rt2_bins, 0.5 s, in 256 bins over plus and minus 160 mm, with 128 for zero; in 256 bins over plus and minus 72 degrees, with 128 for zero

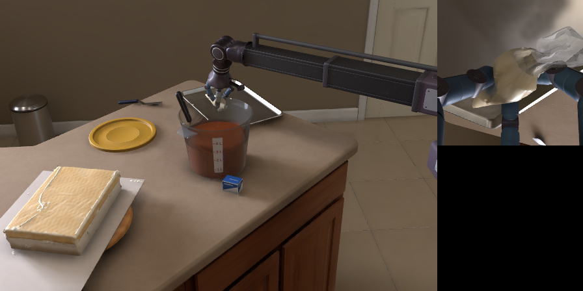R 711 791 59, 32 11 -94, -42 90 -4, 30, tips 0 -23 146, 24 14 145, -16 9 145. Camera -1053 807 904, 86 -1 -51, -3 -100 -4

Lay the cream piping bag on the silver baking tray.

0 128 128 115 128 127 128 228 128 127 128 129 129 128 126 129 129
